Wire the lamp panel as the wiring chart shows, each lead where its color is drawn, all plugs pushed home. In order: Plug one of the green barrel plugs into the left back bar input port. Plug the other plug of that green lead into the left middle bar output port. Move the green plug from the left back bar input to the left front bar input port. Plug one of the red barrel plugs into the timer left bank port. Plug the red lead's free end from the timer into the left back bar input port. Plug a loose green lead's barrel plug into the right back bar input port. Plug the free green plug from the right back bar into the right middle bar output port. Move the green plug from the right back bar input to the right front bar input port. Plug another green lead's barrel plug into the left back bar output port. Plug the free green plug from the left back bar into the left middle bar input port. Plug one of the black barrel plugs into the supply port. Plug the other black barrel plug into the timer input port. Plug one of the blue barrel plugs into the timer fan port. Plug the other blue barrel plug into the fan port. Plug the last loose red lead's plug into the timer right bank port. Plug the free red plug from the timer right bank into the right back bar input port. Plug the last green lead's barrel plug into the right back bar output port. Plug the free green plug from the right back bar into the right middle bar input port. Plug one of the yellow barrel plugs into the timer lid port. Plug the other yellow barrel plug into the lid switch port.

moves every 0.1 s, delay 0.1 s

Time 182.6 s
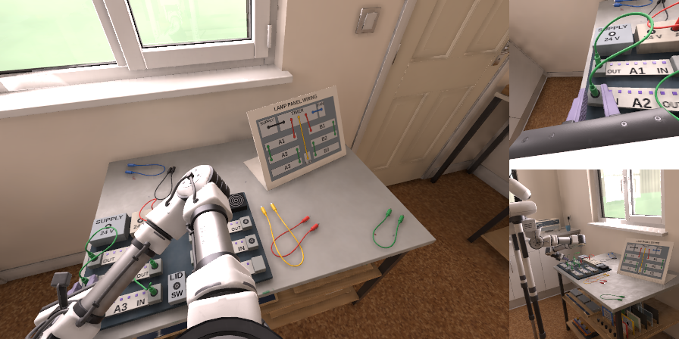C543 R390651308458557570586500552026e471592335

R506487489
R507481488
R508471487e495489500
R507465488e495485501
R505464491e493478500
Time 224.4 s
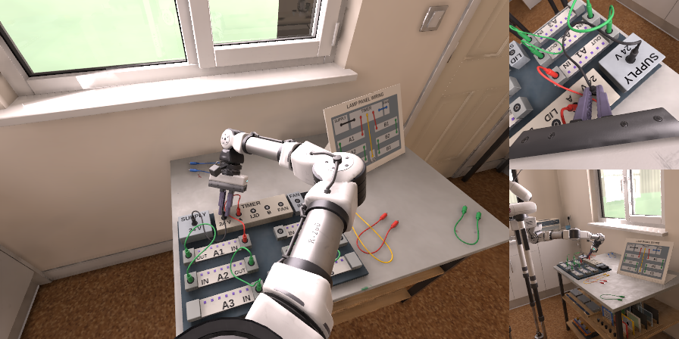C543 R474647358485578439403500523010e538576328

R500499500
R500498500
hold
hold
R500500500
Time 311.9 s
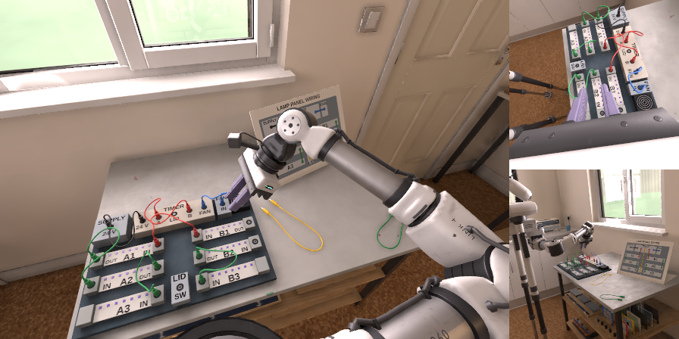C543 R484605336441579482472501596026e579576280

hold
hold
hold
hold
hold
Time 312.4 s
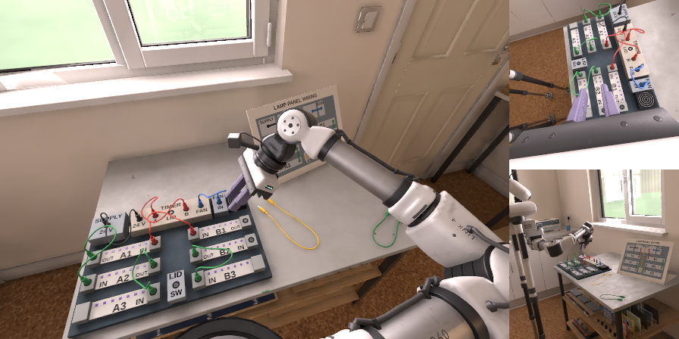C543 R484605336441579482472501596026e578576281

hold
R509503502501499497500
R520507504503497493500
R532512506504496488500e502488494
R542516508506494484500e502482492
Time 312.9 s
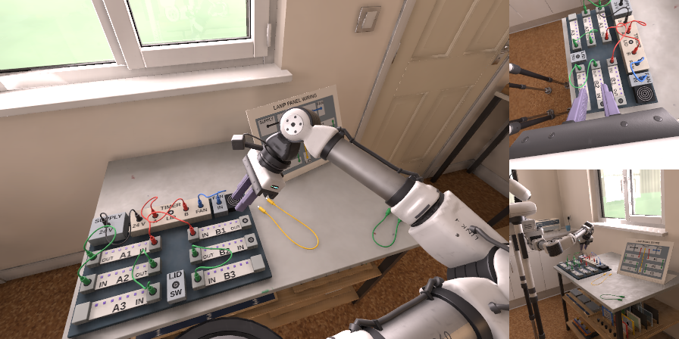C543 R489607337447583483469500595026e578575280

R555520510508492479500e502480490
R564522513509491476500e503480487
R569523514511491475500e503482484
R570523515512491475500e503484482
R570522515513491475500e503489481
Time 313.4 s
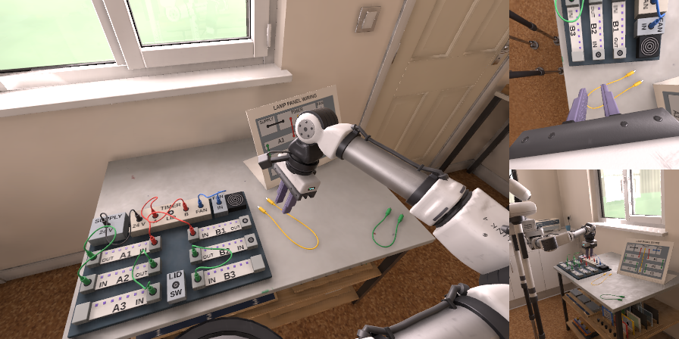C543 R519617343483598492456500590026e580567274

R570521516514490475500e503489479
R569521516515490475500e504494476
R569521517516491476500e504499475
R567522517516491477500e505505473
R566522517517490478500e504509473
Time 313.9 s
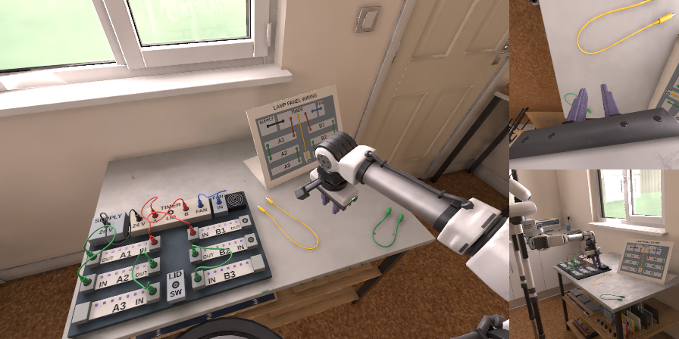C543 R555628352525595517442500581026e582563262

R565522517518490478500e505515469
R564522516519490479500e504523469
R560522516518491481500e503528472
R555522515516492484500e502532478
R548522515514494487500
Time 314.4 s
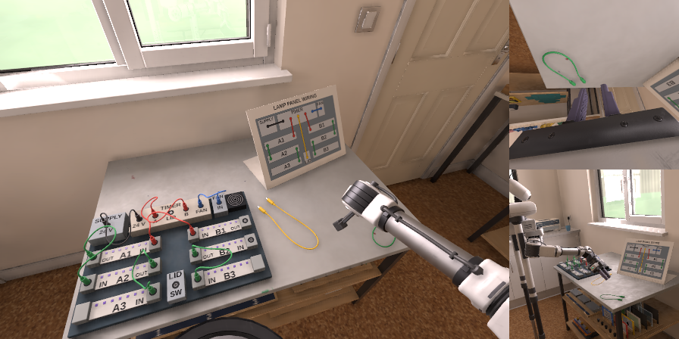C543 R588640360550572549429500571026e584572249

R542521514511495490500
R534520513507496494500
R528518511504498497500
R522516510503499499500
R517514509
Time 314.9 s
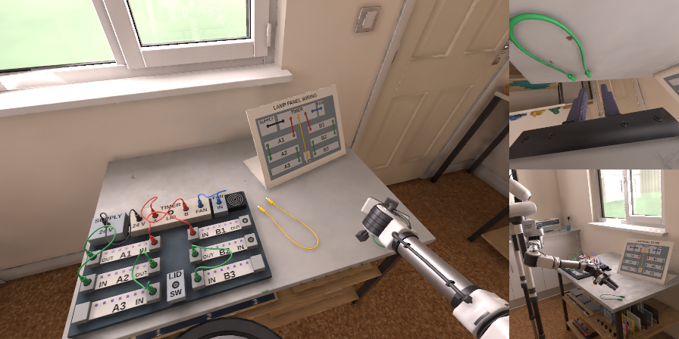C543 R607650366554558561425501566026e584585245

R512510507
R508507504500500500500
R504503502
hold
R500500500
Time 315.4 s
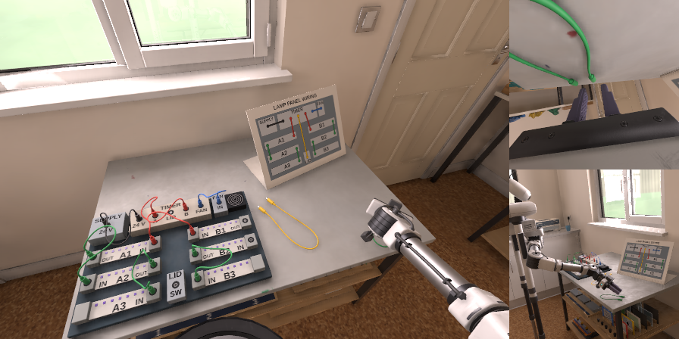C543 R612654369554557561425500566026e583588248

hold
R500501500
R501502501
R502504503
R502505503499499501500
R502505503
R502504503499500501500
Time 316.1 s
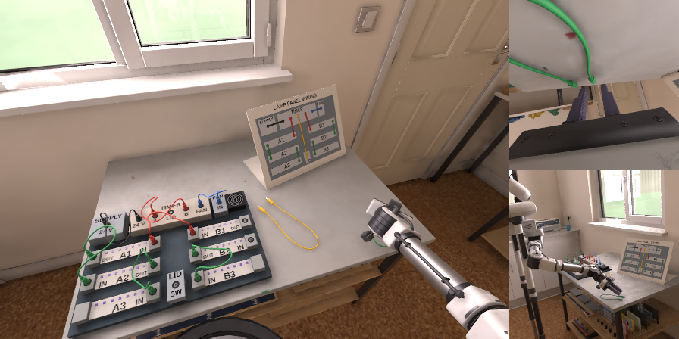C543 R612655370554558561425500566026e583589249

R502505503499500501500
R502505502
R503504502499499500500
R502505502
R501505502
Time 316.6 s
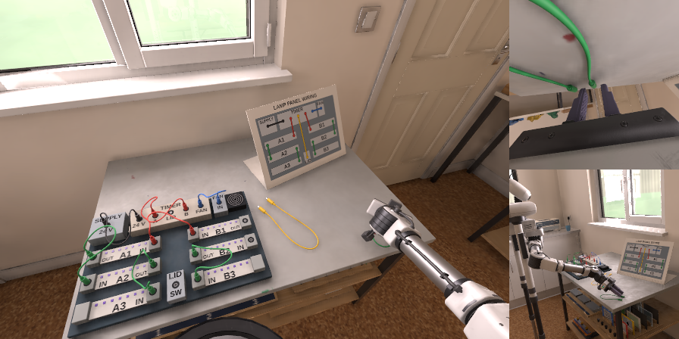C543 R614657371552560561424500565026e583589251

R501506501
R501505501
R501505501
R500505501
R500504500
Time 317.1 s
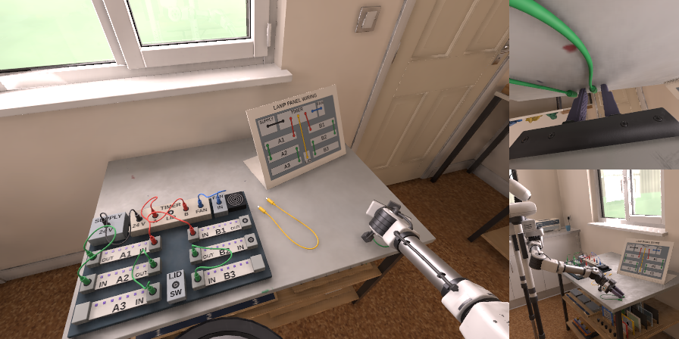C543 R614660372552560561424500565026e583590252

R500500500
hold
hold
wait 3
R500500500500500500474
hold
